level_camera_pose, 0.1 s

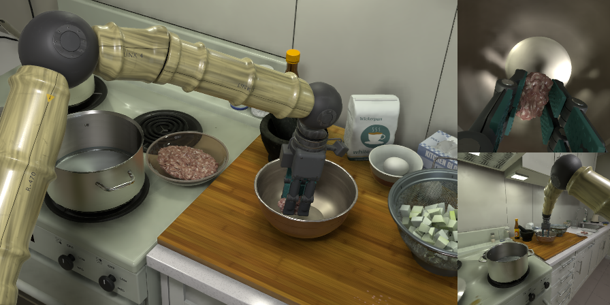R 154 896 1034, -10 99 0, 3 0 -100, 29. Camera 964, 1 60 80, 100 -2 0
R538724508490599500503500400029

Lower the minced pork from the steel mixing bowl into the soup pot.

R537715509494600500503500400028
